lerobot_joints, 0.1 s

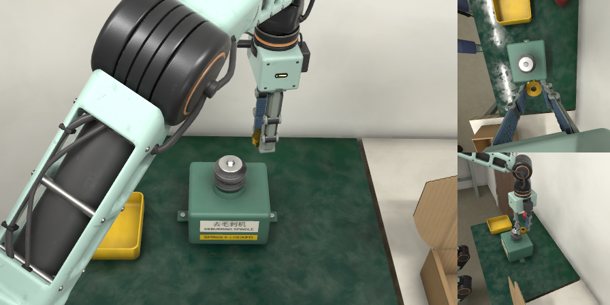R joints 49 36 31 79 -19 70 -121, 522 -271 203, 0 1 -100, 97 25 0, 35. Torso joints 287. Camera -219 -247 879, 71 3 -70, 8 -100 4
{"j1.pos": 49.2, "j2.pos": 36.4, "j3.pos": 31.4, "j4.pos": 79.1, "j5.pos": -18.8, "j6.pos": 69.8, "j7.pos": -121.1, "grip.pos": 25, "t1.pos": 287.0}

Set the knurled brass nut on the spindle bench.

{"j1.pos": 45.9, "j2.pos": 42.1, "j3.pos": 24.4, "j4.pos": 69.7, "j5.pos": -17.0, "j6.pos": 71.1, "j7.pos": -102.1, "grip.pos": 15, "t1.pos": 287.0}
